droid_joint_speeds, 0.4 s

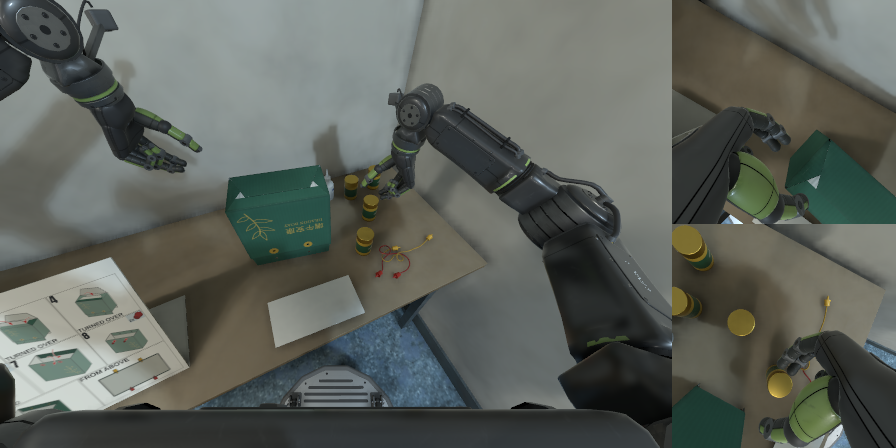R joints 77 28 -64 83 74 -103 129, 548 -102 1001, -4 63 -77, 20 -75 -63, 58, tips 15 10 125, 24 83 126, 7 83 126, -10 40 66, -21 39 59. L joints 113 61 -92 95 98 -97 125, 495 303 1133, 16 -63 -76, -11 -78 62, 58, tips 15 -10 124, 23 -83 126, 6 -83 125, -10 -40 66, -22 -39 59. Torso joints 427. Base. Head 0 50. Camera 101 1 1392, 64 0 -77, 0 -100 0

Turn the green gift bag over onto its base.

[-0.10, -0.14, 0.08, -0.25, 0.12, 0.00, 0.32, 0.40, 0.000, 0.000, 0.000, 0.000, 0.000, 0.000, 0.000, 0.000, 0.000, 0.000, 0.000, 0.000, 0.000, 0.000, 0.000, -0.16, 0.03, -0.04, -0.10, 0.22, -0.02, 0.49, 0.39, 0.000, 0.000, 0.000, 0.000, 0.000, 0.000, 0.000, 0.000, 0.000, 0.000, 0.000, 0.000, 0.000, 0.000, 0.000, 0.000, 0.000, 0.000, 0.000, 0.00, 0.00]
